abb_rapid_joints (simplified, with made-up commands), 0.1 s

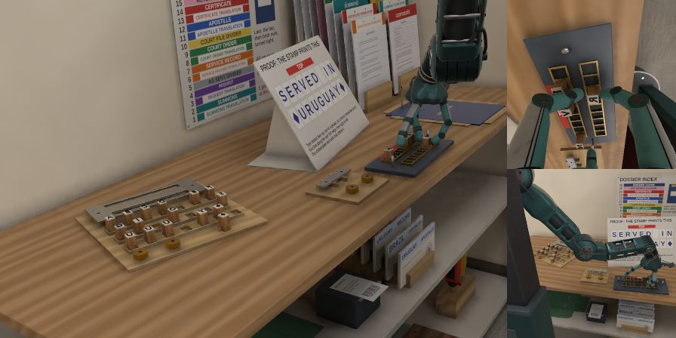R joints 66 29 63 23 -60 147, 328 -451 42, 2 6 -100, -79 61 2, 90, tips 0 -23 152, 21 12 152, -98 57 135. Torso joints 724. Base. Camera -237 947 519, 59 -74 -34, -80 -60 -8
MoveAbsJ [66.0,29.4,63.0,22.8,-60.2,146.9], v10, fine, tool0;
g_MoveTo 90.1;
Set_thumb [0.0,-23.4,152.2];
Set_index [20.5,11.9,152.0];
Set_middle [-97.9,56.5,134.9];
Set_torso [724.0];
Set_base [0.0,0.0,0.0];

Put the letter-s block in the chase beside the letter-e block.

MoveAbsJ [66.0,29.2,69.2,21.6,-65.8,149.5], v300, fine, tool0;
g_MoveTo 89.7;
Set_thumb [0.0,-23.3,151.5];
Set_index [20.7,11.4,152.1];
Set_middle [-99.2,56.9,133.6];
Set_base [0.1,0.0,0.0];
